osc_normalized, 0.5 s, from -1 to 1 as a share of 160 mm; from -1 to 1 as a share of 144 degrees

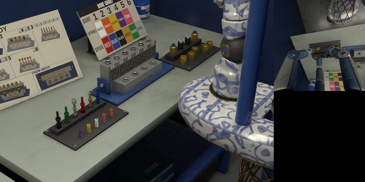R 299 -333 281, -7 -11 -99, 64 76 -12, 26, tips 0 -21 146, 18 10 146, -18 10 146. Base. Camera -531 1280 938, 54 -67 -52, -78 -62 -1

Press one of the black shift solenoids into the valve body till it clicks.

[0.840, 0.037, -0.689, 0.013, -0.033, -0.244, 0.64, 0.000, 0.000, 0.000, 0.000, 0.000, 0.000, 0.000, 0.000, 0.000, 0.000, 0.000, 0.000]
